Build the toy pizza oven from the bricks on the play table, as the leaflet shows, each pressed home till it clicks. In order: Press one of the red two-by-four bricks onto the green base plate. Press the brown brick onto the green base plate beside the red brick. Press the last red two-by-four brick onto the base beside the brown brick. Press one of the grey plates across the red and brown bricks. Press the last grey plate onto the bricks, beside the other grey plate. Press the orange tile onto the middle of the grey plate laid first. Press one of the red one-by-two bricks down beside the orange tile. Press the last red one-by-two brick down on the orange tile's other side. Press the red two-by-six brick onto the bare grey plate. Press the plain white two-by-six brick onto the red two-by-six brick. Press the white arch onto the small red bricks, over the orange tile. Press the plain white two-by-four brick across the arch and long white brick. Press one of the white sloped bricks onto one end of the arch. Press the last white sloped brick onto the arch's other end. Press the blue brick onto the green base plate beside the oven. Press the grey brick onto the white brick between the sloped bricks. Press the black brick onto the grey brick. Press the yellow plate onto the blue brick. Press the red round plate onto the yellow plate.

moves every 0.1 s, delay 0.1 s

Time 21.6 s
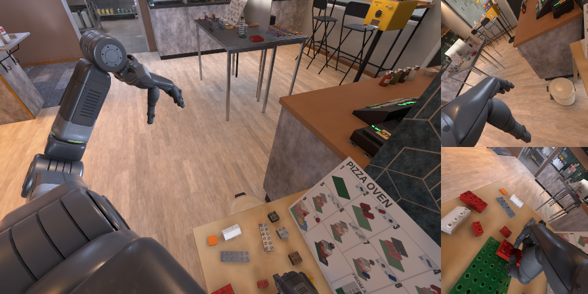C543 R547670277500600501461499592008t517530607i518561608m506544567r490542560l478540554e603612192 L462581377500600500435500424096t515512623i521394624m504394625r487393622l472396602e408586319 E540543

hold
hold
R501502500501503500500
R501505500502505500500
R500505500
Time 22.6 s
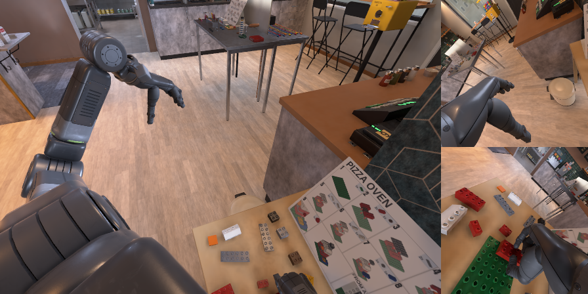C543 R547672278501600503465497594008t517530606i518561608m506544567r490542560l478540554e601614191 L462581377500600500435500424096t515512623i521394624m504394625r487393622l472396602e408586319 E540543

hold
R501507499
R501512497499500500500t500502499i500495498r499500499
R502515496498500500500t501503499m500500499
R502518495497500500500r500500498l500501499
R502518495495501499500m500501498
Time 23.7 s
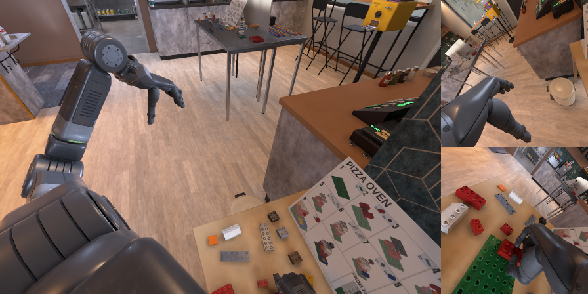C543 R547674278499600504466496594009t517531604i518563606m506545565r490543558l479541552e602614191 L462581378500600500435500424096t515512623i521394624m504394625r487393622l472396602e409586320 E540543

R501514497495500498500
R501508498498500499500
R501504499500500500500
R501501500
R501501500500500500500m500500499
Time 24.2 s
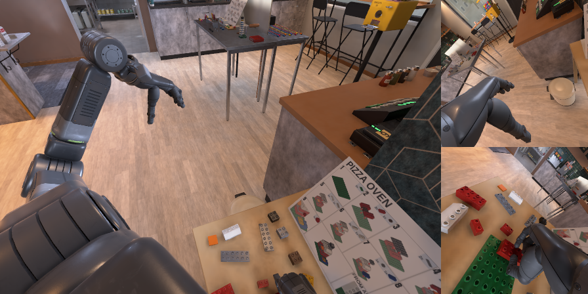C543 R547673277500600502465498594008t517530606i518562607m506545565r490543558l479541552e602614191 L462581377500600500435500424096t515512623i521394624m504394625r487393622l472396602e408586320 E540543

hold
hold
Ri501495498 E498501
E481512
E452531
E419553
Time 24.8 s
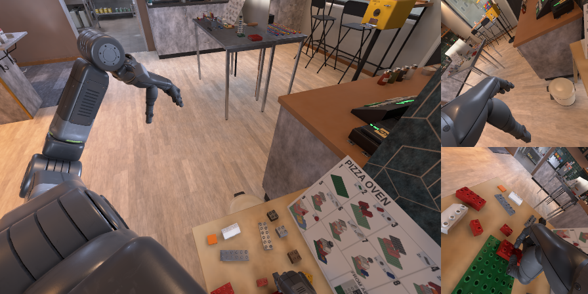C544 R546673279500600502463498593008t517530606i518562608m506545564r490543558l479541552e602614193 L459580377500600500436500423096t515512623i521394624m504394625r487393622l472396602e407586318 E539544

E397568
E393570
E409559
E440539
hold
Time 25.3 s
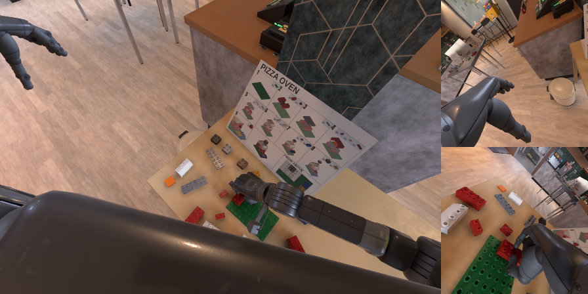C562 R518667299499600502424498565008t517530606i518562608m506545564r490543558l479541552e608608249 L395575345500600500480500402096t515512623i521394624m504394625r487393622l472396602e377580268 E511562

hold
hold
hold
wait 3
Li499500500m500505500r500501500
Li497500500m500529496r500518501l500505503
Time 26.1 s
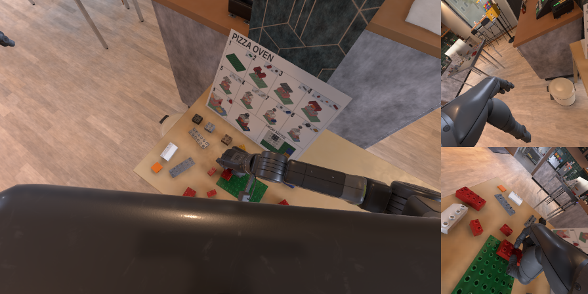C566 R512666301499600502418498557008t517530606i518562608m506545564r490543558l479541552e606607262 L385574334500600500490500400096t515512623i521394624m504394625r487393622l472396602e374579256 E505566

Li495500500m501553477r501547490l503533506
Li495500500m502553460r502563461l507560489
Lm502532455r502545450l507558460
Lm501511471r501518457l502530454
Lm500501489l501506472
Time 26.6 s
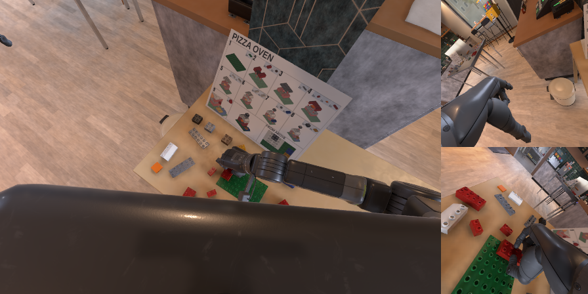C566 R512666301499600502418498557008t517530606i518562608m506545564r490543558l479541552e606607262 L385574334500600500490500400072t515512623i515395624m506456581r489460579l478462580e374579256 E505566

Lm500500497r501500494l500497490
Lr501500498l500499497
Ll500499497
Ll501501498
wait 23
R501500500t500501499i500497499 L507513513502504509500t500496501i500510502
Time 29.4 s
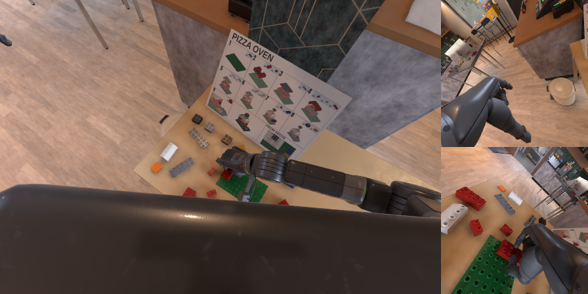C566 R512666301499600502418498557008t517530606i518562608m506545564r490543558l479541552e606607262 L385574334500600500490500400072t515512623i515395624m506456575r490460567l479461560e374579256 E505566

R501498500t500501500i500499500 L514528524504508517500t500490501i500516501
R501494500t500499500i500501500 L523536531507514523500t500489501i500516497
R502488501t500498500i500502500 L532536532509519526500t500489500i500512491
R506481500500498500500t500497500i500503500 L543534530510524526500t500490495i501511483
R512476498500494500500t500496500i500505500m500499503r500500502l500499502 L551531527511528526500t500488488i501510486
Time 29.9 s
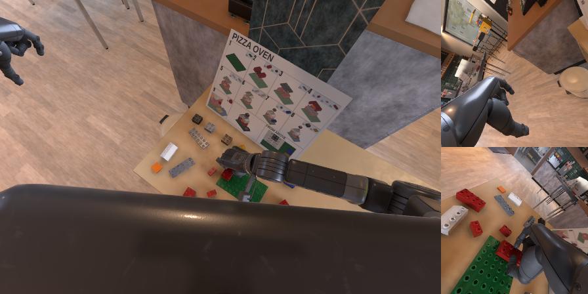C566 R512663301499600502418498557010t517529607i518563608m506545564r490543558l479541552e608605262 L394589348467593515467503406048t515499624i515416619m506456575r490460567l479461560e374580256 E505566

R525473494500487500500t500498500i499504500m500499506r500498504l500498503 L557527522511531523500t500488484i501510492
R539473492500480500500m500499507r500500504l500498505 L562524517510533520500t500490487i500503498
R548476490499475499500m500500506r500498505 L564522512508533518500t500493494i500501500
R551479489499472499500m500500504l500500504 L564520507508533516500t500494499i501506498m500500498r500500498l500500499e513519516
R552483489499472499500r500499503l501500502 L563520502507533514500t500500499i500502500m500500499r500500499
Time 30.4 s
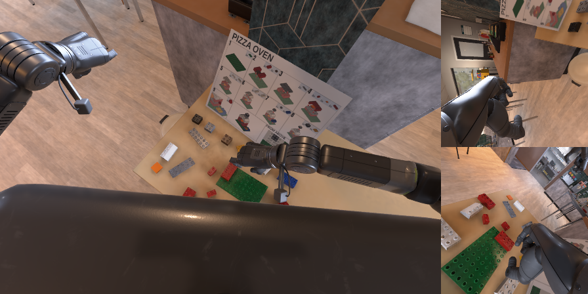C566 R527651297499600502405499532014t517526607i517568608m506543571r490542562l478539557e622588265 L421601357453573550424496435027t516483608i516426608m506456575r490460567l479461560e376582262 E505566

R552486489499473499500r500500502 L562521497506532512500t501499498
R553489489499472499500m500500501l500500501 L561522494505533511500t501498499
R552492489499472500500 L560524491503533510500t501493498i501507498m500500499r500500499
R547497489498474500500 L557527488501533508500t500499500i500500499m500500501r500500501
R541503491499477500500 L553531485498534507500t500499500i500499500
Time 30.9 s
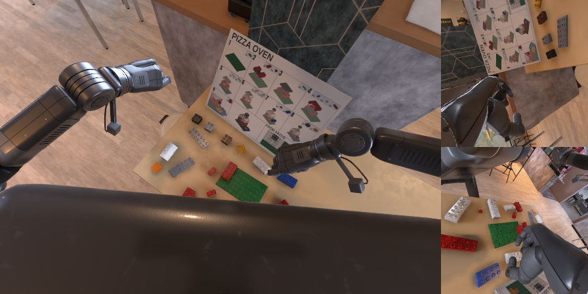C566 R554644291500600501402500482015t517526607i517568608m506543574r490540566l479539560e635566257 L454612356477558578403480486021t516479606i517429607m506456574r491460565l479461559e383590270 E505566

R528510494499484499500 L548535484495533505500t500501500l500500501
R515514497499492499500 L543538484492531502500e514505521
R506511499 L537539485487527499500t500501500e517507522
R502504500500499500500 L532538487481523498500e522509525
L536538487474518498500
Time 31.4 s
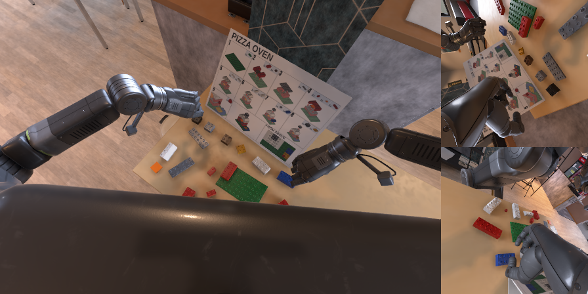C566 R567648288500600500409500459015t517526607i517568608m506543574r490540566l478539560e636564253 L482634347520569570415477547021t516478606i517428607m506456575r491460566l479461560e392594283 E505566

L543536486467513499500
L547532484464507505500
L546527483466503512500
L539525484472499518500
L530524486478497519500
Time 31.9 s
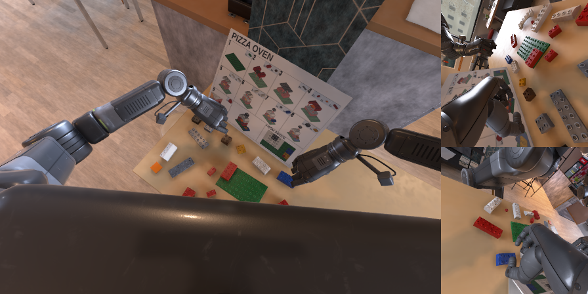C566 R567648287500600500409500459015t517526607i517568608m506543574r490540566l478539560e636564253 L502651337522595522424503565021t516479606i517428607m506456575r491460566l479461560e415600298 E505566

L517522491488497514500
L507520494494498508500
L500512497498499504500
L499504499
hold
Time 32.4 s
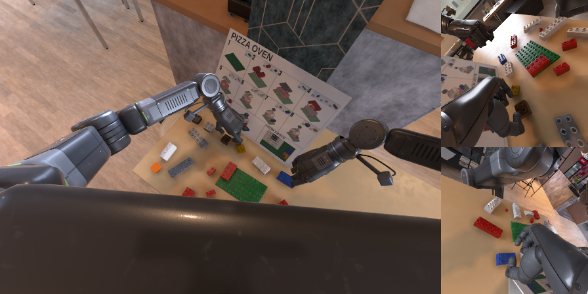C566 R566648287500600500409500459015t517526607i517568608m506543574r490540566l478539560e635564253 L510663332499600499421500562021t516479606i517428607m506456575r491460566l479461560e433601304 E505566

L500499500
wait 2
R498499499
hold
R498499499
L499498499
